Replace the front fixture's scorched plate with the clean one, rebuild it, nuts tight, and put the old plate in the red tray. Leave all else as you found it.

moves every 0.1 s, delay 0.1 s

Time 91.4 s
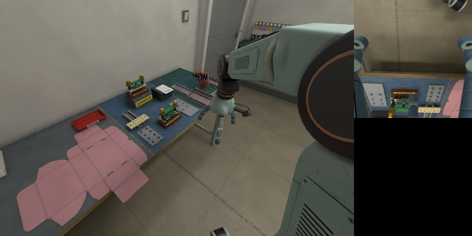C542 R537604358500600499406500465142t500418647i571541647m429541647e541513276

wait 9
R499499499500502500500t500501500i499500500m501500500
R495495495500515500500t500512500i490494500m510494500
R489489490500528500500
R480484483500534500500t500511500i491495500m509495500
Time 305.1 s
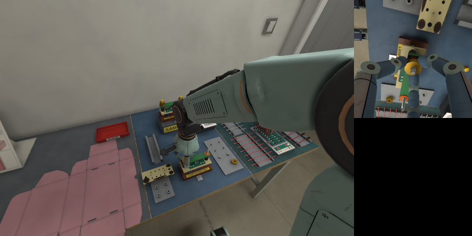C542 R504625331500600500504500600021t500481646i517508646m485511646e538511269

R501500500500557500500i484498493m512489493
R502500500500557500500
R502500500500556501500
R501500499500556500500
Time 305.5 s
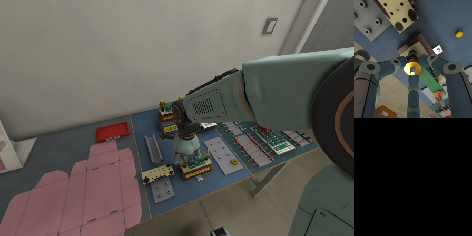C542 R504625331500600500570500571021t500481646i516508646m484510646e538511269

R501500499500556500500
R501500499500555500500
R501500499500556500500
R501500499500556500500
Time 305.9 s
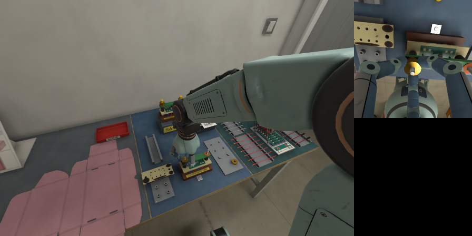C542 R504625331500600500599500485021t500481646i516508646m484510646e538511269

R501500499500552501500
R500500499500533501500
R500500499500512500500
hold
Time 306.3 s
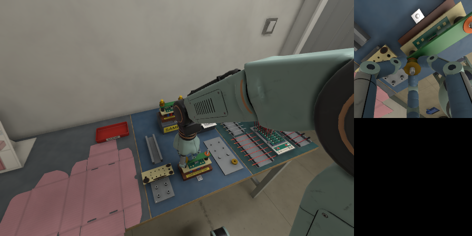C542 R504625331499600500567501425021t500481646i516508646m484510646e538511269

hold
R500500500500498500500t501508497i490498496m511493495
R500500500500496500500t500503499i496500499m504497499
R500500499500492500500t500499500i501500500m499500500
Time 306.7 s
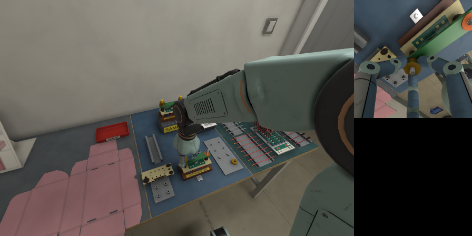C542 R504625331500600500566500425021t500481646i516508646m483510646e538511269

R500500499500486500500t500497500i503502500m497501500
R500500500500475499500t500497500m497502500
R500500500500464499500m498502500
R500500500500455500500
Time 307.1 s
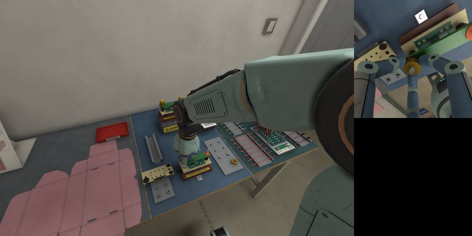C542 R504625331500600500581500441027t500477647i518509646m481511647e538511269

R500500500500448500500i502501500
R500500500500445500500t500499500i502502501m499500500
R500500500500443500500
R500500500500444500500m499500500
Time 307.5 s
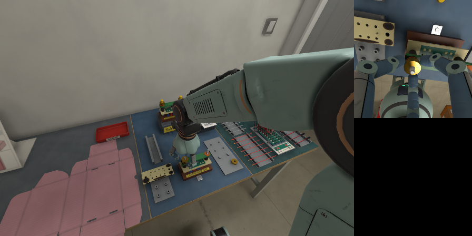C542 R504625331500600500599500512030t500477647i520510646m480512647e538511269

R500500500500444500500i501501500
R500500500500444499500
R500500500501444499500
R500500500500444500500
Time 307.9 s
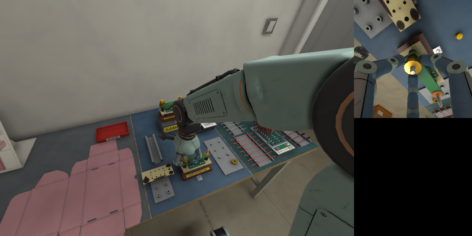C542 R504625331500600500558500582032t500476647i521512647m479512647e538511269

R500500500500444500500
R500500500500443500500
R500500500500444500500
R500500500500443500500
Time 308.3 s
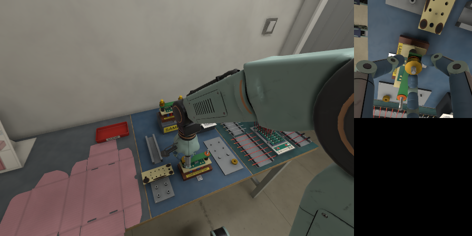C542 R504625331500600500477500597032t500476647i521512647m479512647e538511269

R500500500500445500500
R500500500501444499500
R500500500501444499500
R500500500500443500500
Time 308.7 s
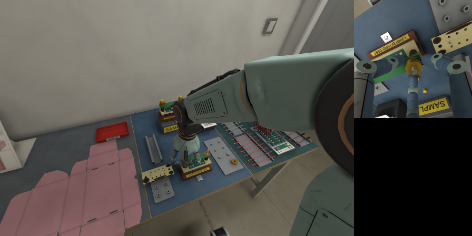C542 R504625331500600500412500548032t500476647i521512647m479512647e538511269

R500500500500443500500
R500500500500444499500
R500500500500443499500
R499500500500443500500
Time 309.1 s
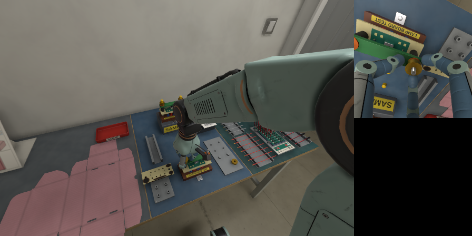C542 R504625331500600500406500467032t500476647i521512647m479512647e538511269

R500500500500444500500
R500500500501444500500
R500500500501443500500
R500500500500444500500
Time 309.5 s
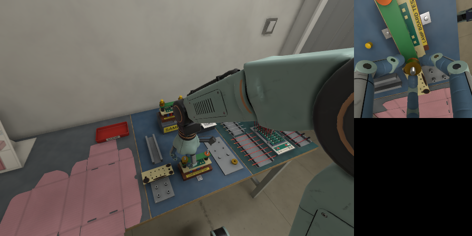C542 R504625331500600500462500407032t500476647i521512647m479512647e538511269

R500500500500449499500
R500500500500467500500
R500500500500488500500
hold
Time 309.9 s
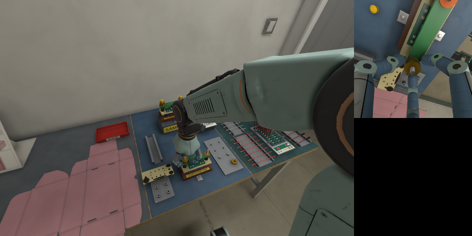C542 R504625331500600500530500405032t500476647i521512647m479512647e538511269

hold
R500500500500502500500t500505500i495497500m505497500
R500500500500504500500
R500500500500504500500t500505500
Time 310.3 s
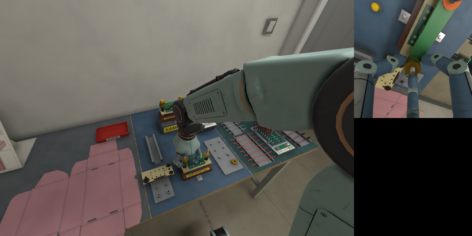C542 R504625331500600500532500405031t500477647i521512647m479512647e538511269

R500500500500505500500i495497500m501500500
R500500500500508500500t500500499i498499500m500500499
R500500500500513500500t500505498i494497497m507496497
R500500500500524500500t500509496i490495494m512492494
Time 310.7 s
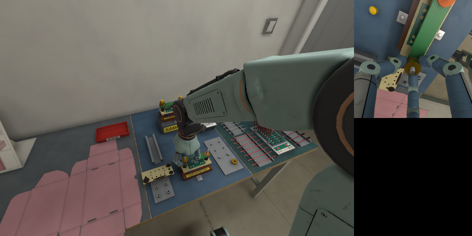C542 R504625331500600500523500403025t500480647i517509647m482511647e538511269

R500500500500536500500
R500500500500546501500
R501500500500552501500i489495495m511492495
R501500500500556500500
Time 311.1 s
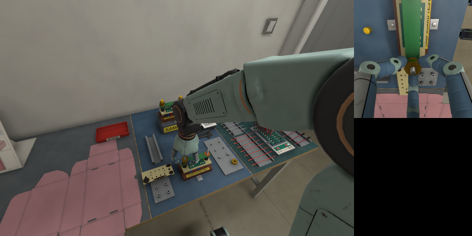C542 R504625331500600500475500403022t500481646i516509646m483510647e538511269

R500500500499556500500t500509496i488494494m512491494
R500500500499557500500t500510496i487493494m514490493
R501500500500556500500i486493493m514490492
R500500500500555500500
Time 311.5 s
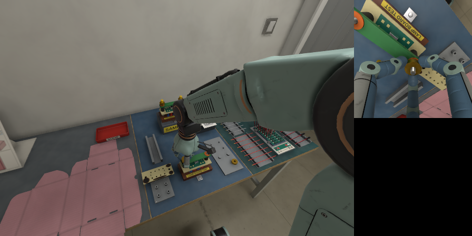C542 R504625331500600500411500455022t500481646i516509646m483510647e538511269

R500500500500556500500
R500500500500556501500
R501500500500556501500
R501500500500555500500
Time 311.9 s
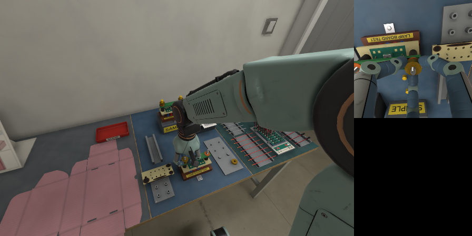C542 R504625331500600500407500536022t500482646i516509646m483510647e538511269

R500500500499556500500
R500500500500556501500
R501500500500557501500
R501500500500555500500
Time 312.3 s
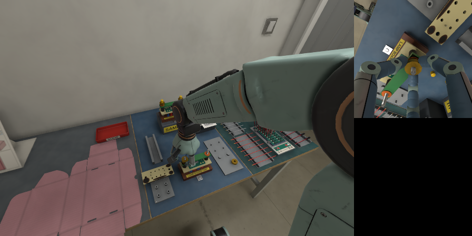C542 R504625331500600500464500593021t500482646i516509646m484510646e538511269

R501500500499556500500
R501500500500556500500
R501500500500557500500t500510495i484494492m512491493
R500500500500556501500
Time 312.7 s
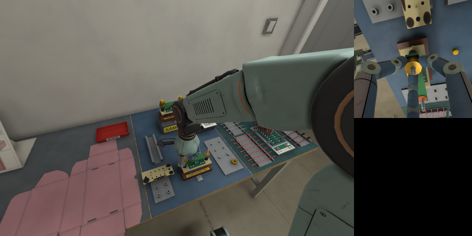C542 R504625331500600500545500589021t500481646i517508646m484509646e538511269

R501500500500556501500
R501500500500556500500
R501500500500555500500
R500500500500555500500
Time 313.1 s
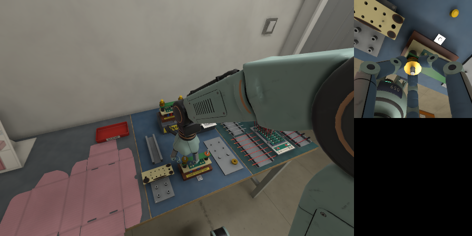C542 R504625331500600500597500526021t500481646i516508646m483509646e538511269

R500500500500557500500
R501500500500556500500
R501500500500553501500
R500500500500533500500
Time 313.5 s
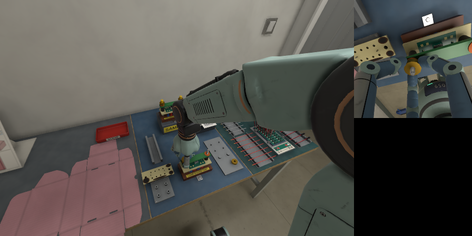C542 R504625331500600500584500446022t500481646i516509646m483509646e538511269

R500499500500512500500
Rt500510496i488495494m512494495
Rt500508497i490496495m510495496
Rt500506498i493497497m508496497
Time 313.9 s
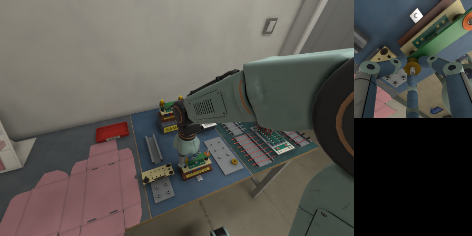C542 R504625331500600500565500424022t500481646i515509646m483509647e538511269

R500500500500498500500t500502499i497499499m503498499
R500500500500496500500t500499500i501500500m499500500
R501500500500492500500t500497500i502501500m497501500
R500500500500487500500t500497500i503502500
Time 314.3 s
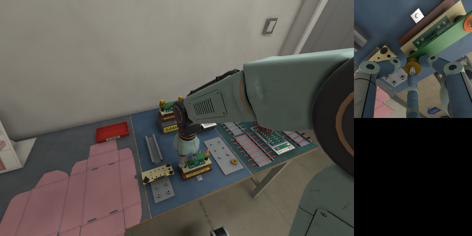C542 R504625331500600500568500427025t500479647i517510647m481510647e538511269

R500500500500476500500m498501499
R500500500500465499500i503502500
R500500500500455499500t500499500m499501500
R500500500500448500500m500502500
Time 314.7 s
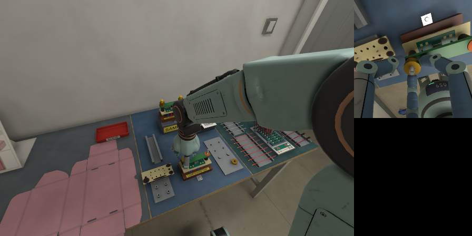C542 R504625331500600500592500461030t500477647i520511646m479510646e538511269

R500500500500446500500
R500500500500447500500m500501500
R500500500500446500500
R500500500500444500500
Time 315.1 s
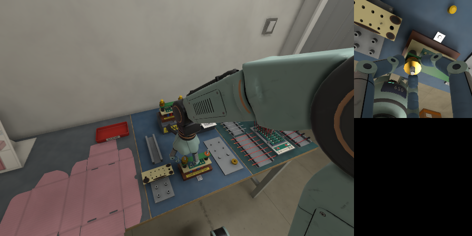C542 R504625331500600500592500539032t500476647i520512646m479512646e538511269

R500500500500445500500
R500500500500446500500
R500500500501446500500
R500500500501446500500
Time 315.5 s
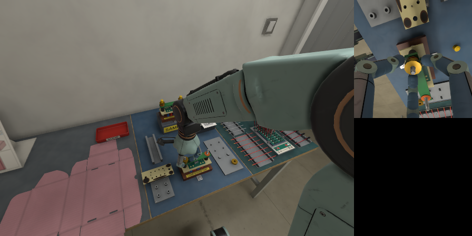C542 R504625331500600500533500594032t500476647i520512646m479512646e538511269

R500500500500447499500
R500500500500446499500
R500500500500445500500
R500500500500445500500
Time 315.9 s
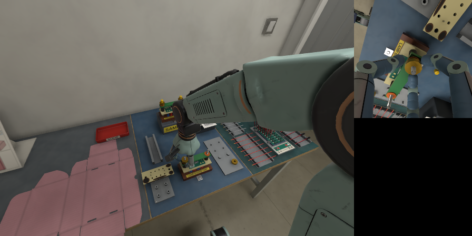C542 R504625331500600500455500589032t500476647i520512646m479512646e538511269

R500500500500445500500
R500500500500446499500
R500500500501446499500
R500500500501445500500
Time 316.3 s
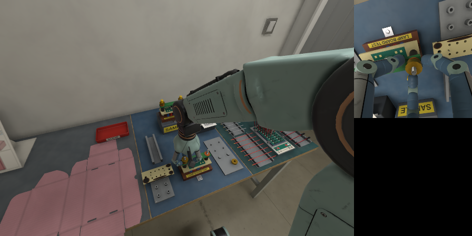C542 R504625331500600500404500528032t500476647i520512646m479512646e538511269

R500500500500446500500
R500500500500449500500
R500500500500468500500
hold
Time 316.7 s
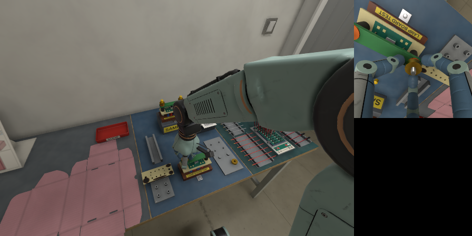C542 R504625331499600500411499455032t500476647i520512646m479512646e538511269

R500500500500498499500
hold
R500500500500500500500
R500500500
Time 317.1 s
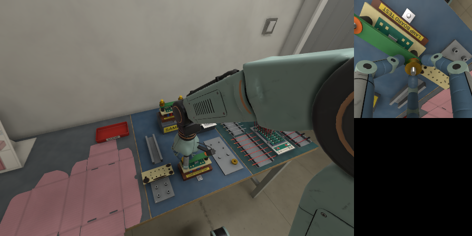C542 R504625331500600500413500451032t500476647i520512646m479512646e538511269

hold
Rt500505500i496498500m504498500
R500500500500502500500
R500500500500504500500t500505500i496498500m504498500
R500500500500504500500t500505500i496497500m504498500
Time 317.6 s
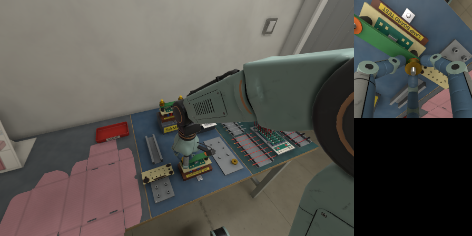C542 R504625331500600500412500452026t500480647i518511647m481511647e538511269

R500500500500504500500t500501499i499499499m501499499
R500500500500508500500t500506497i493496496m507495496
R500500500500513500500t500510495i487493493m513492493
R500500500500524500500t500513494i483491491m516490491
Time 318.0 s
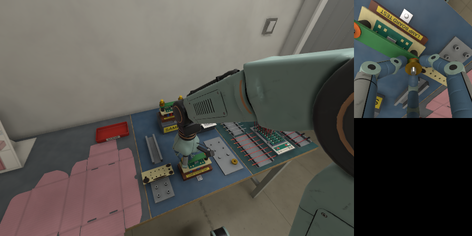C542 R504625331500600500409500460023t500481647i517509646m483511647e538511269

R500500500500536500500t500510495i486494493m513491493
R500500500500545501500t500508497i488496495m510492495
R500499500500550501500m511492494
R500499501500553500500t500509496i486495493m512491493
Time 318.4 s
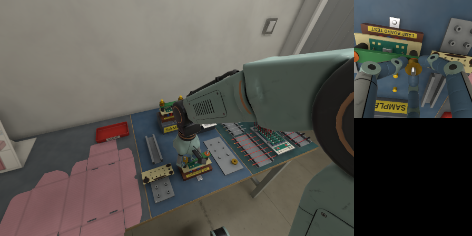C542 R504625331500600500400500508021t500482646i517508646m484511646e538511269

R500500501500555500500t500508496i487496494m511491494
R500500501500554501500t500510495i485495493m512490493
R500499501500555501500t500511495i483494492m513490493
R501499501500555500500t500512495m514489492
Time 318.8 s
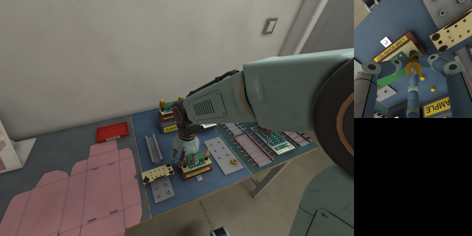C542 R504625331500600500436500577021t500482646i517508646m484510646e538511269

R501500501500554500500
R501500501500554501500
R501499501500554501500
R501499501500554500500t500512494i482496491
